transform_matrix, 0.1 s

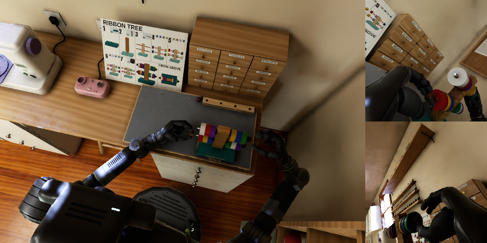R 461 -273 208, -10 99 3, 69 5 72, 30, tips 15 25 124, 24 69 125, 6 69 125, -10 40 66, -21 39 60. L 423 -17 129, 16 -99 -2, -95 -15 -27, 15, tips 16 -31 124, 24 -60 126, 7 -62 125, -10 -43 56, -22 -41 51. Base. Camera 100 -119 1059, 36 15 -92, 38 -93 0
right matrix: -0.715 0.691 -0.103 0.461 -0.098 0.047 0.994 -0.273 0.692 0.721 0.034 0.208; gripper: 0.030; thumb: 0.015 0.025 0.124; index: 0.024 0.069 0.125; middle: 0.006 0.069 0.125; ring: -0.010 0.040 0.066; little: -0.021 0.039 0.060
left matrix: -0.261 -0.952 0.160 0.423 -0.057 -0.150 -0.987 -0.017 0.964 -0.267 -0.015 0.129; gripper: 0.015; thumb: 0.016 -0.031 0.124; index: 0.024 -0.060 0.126; middle: 0.007 -0.062 0.125; ring: -0.010 -0.043 0.056; little: -0.022 -0.041 0.051
base: 0.000 0.000 0.000

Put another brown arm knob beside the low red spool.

right matrix: -0.715 0.692 -0.103 0.461 -0.097 0.048 0.994 -0.273 0.693 0.720 0.033 0.208; ring: -0.010 0.040 0.065; little: -0.021 0.039 0.059
left matrix: -0.261 -0.953 0.153 0.425 -0.057 -0.144 -0.988 -0.024 0.964 -0.267 -0.016 0.129; gripper: 0.000; thumb: 0.017 -0.042 0.121; index: 0.023 -0.055 0.124; middle: 0.006 -0.058 0.123; little: -0.021 -0.041 0.051
